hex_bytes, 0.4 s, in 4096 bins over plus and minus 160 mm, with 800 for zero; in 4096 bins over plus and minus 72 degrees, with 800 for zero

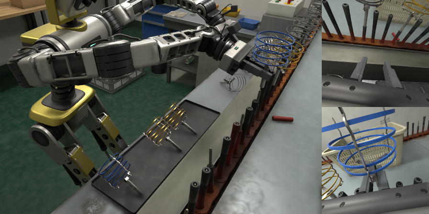R 295 317 604, 80 25 -54, -57 6 -82, 11. L 307 386 928, 59 63 -51, -67 3 -74, 40. Base. Camera 682, 1 58 81, 100 -2 0

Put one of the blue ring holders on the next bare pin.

73280A8397F2804806FFF800800800800800800A23800800800
